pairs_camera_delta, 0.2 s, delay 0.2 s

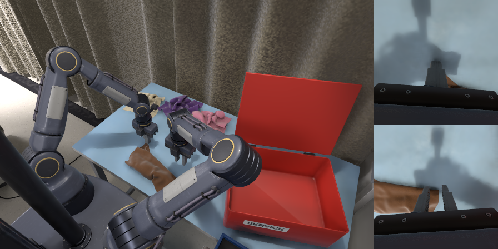R -24 142 951, 0 70 72, 85 39 -37, 24. L -184 76 1117, 0 70 71, 84 38 -38, 0. Base. Camera 868, 0 -70 -72

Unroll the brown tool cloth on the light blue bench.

R: position x=+0 y=+0 z=+0 | L: position x=+6 y=-9 z=+11 rotation rx=+0.1 ry=+0.0 rz=-0.1 grip=+4 | base forward=+0 left=+0 turn_left=+0.0
